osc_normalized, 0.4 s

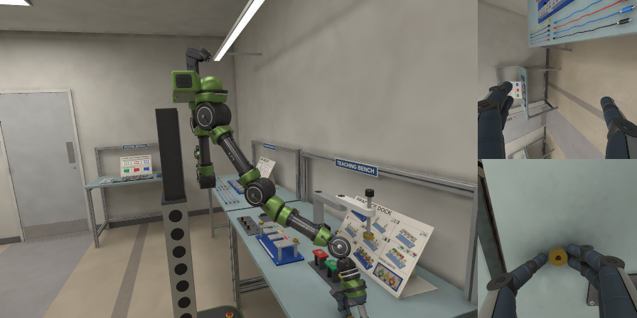R 431 -664 837, 0 3 -100, -9 100 3, 29, tips 0 -24 145, 12 23 147, -12 23 147. L 94 630 1134, 3 82 -58, -2 -58 -82, 126, tips 0 75 145, 12 -74 147, -12 -74 147. Base. Camera -92 -1285 1522, 25 96 -16, 96 -26 -6

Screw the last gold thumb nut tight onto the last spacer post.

[0.005, 0.001, 0.000, 0.008, -0.009, 0.001, 0.94, 0.000, 0.082, -0.043, 0.000, -0.067, -0.030, 0.000, -0.063, -0.030, 0.000, 0.000, 0.000, 0.000, 0.000, 0.000, -1.00, 0.000, 0.000, 0.000, 0.000, 0.000, 0.000, 0.000, 0.000, 0.000, 0.000, 0.000, 0.000]
